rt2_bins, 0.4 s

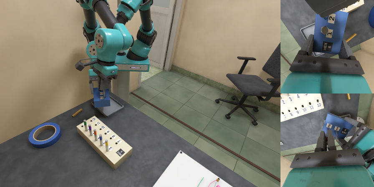R 726 -55 180, 7 -15 -99, -76 -64 4, 7. L 662 -78 108, 50 9 -86, 17 -98 0, 70. Camera 1277 34 542, -80 11 -59, 8 99 7

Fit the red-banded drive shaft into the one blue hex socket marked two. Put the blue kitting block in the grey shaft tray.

0 129 128 125 128 128 129 255 128 128 128 128 128 128 92
